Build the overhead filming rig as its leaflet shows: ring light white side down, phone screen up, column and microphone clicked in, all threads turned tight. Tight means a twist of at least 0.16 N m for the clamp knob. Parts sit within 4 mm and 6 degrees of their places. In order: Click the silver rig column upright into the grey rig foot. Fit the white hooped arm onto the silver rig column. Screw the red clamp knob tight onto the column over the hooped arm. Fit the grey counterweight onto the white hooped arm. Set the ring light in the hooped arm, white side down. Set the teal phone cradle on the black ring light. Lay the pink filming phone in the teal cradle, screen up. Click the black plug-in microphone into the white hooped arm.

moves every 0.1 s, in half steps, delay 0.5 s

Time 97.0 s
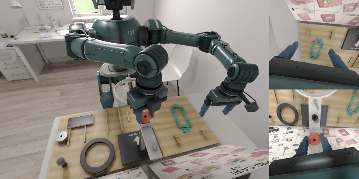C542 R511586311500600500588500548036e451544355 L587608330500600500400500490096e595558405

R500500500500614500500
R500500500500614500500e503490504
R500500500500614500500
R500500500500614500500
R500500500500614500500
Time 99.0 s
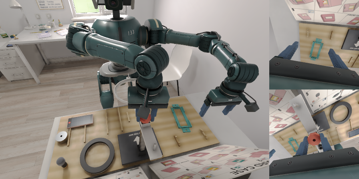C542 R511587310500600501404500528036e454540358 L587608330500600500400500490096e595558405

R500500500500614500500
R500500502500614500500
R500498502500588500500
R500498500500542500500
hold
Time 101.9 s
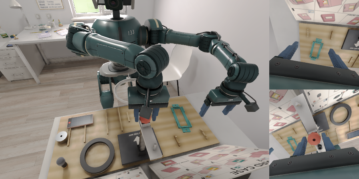C542 R511586310500600501405500470047e454541357 L587608330500600500400500490096e595558405

R500500500500380500500
R500500500500380500500
R500500500500380500500
R498500502500380500500
R498500502502378500500
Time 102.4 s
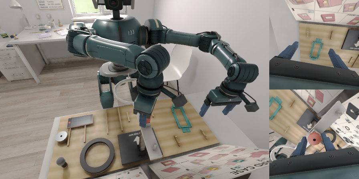C542 R511586311500600501497501400047e453542357 L587608330500600500400500490096e595558405

R498500500500378500500
R500500500500380500500
R500500498500382500500e500498502
R500500500500388500500
R500500500500428500500
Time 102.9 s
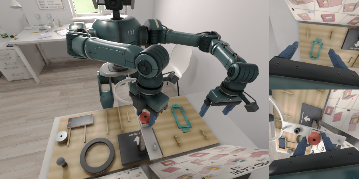C542 R511586311500600500589500454047e452544356 L587608330500600500400500490096e595558405

hold
hold
hold
hold
hold
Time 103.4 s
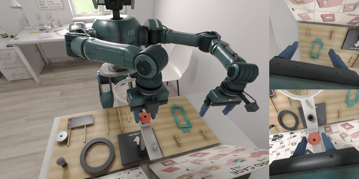C542 R511586311500600500588499547047e451544355 L587608330500600500400500490096e595558405

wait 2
R500502500500500500460
R500502500500500500460
R498500498500500500460
R500500500500500500490
R500500500500524500490
R500500500500570500490
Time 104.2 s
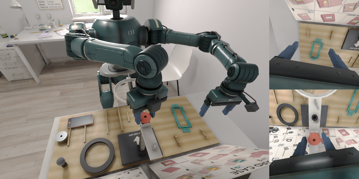C542 R511587311500600501588499548046e452544355 L587608330500600500400500490096e595558405

R500500500500602500500
R500500500500612500500
R500500500500614500500
R500500500500614502500
R500500498500614502500
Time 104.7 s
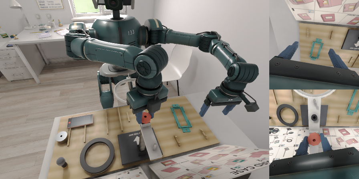C542 R511587311500600501593499536036e451544355 L587608330500600500400500490096e595558405

R500500500500612500500
R500500500500612500500
R500500498500614500500
R500500500500614500500
R500500500500614500500e505490505
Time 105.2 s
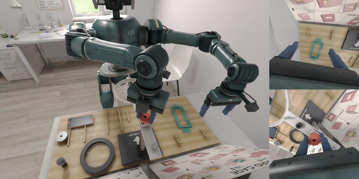C542 R511587311500600501571500429036e452543356 L587608330500600500400500490096e595558405

R498500498500614500500
R498500500500614500500
R498500500500614500500
R498500500500614500500
R498500500500612500500
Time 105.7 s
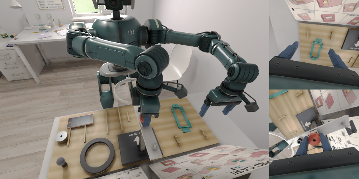C542 R511587311500600500484500401036e453542357 L587608330500600500400500490096e595558405

R498500500500612500500
R498500500500614500500
R498500500500614500500
R498500500500614500500
R498500500500614500500
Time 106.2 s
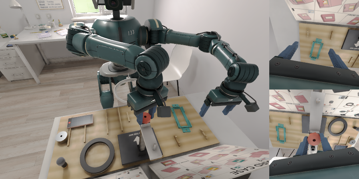C542 R511587310500600501406500466036e453541357 L587608330500600500400500490096e595558405

R498498500500612500500e501488506
R500498500500614500500
R500498500500614500500
R500498500500614500500
R500498500500588500500
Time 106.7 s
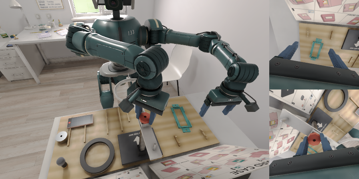C542 R511587310500600501424500565036e453540358 L587608330500600500400500490096e595558405

R500498500500542500500
R500498500498512500500
hold
R500498498500500500500
hold
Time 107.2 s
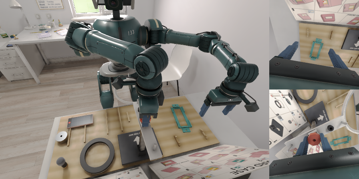C542 R511587311500600501517499599036e454538359 L587608330500600500400500490096e595558405

R500498500
R500498500500492500511
R500498500500480500500
R500498500500452500500
R500502500500414500500
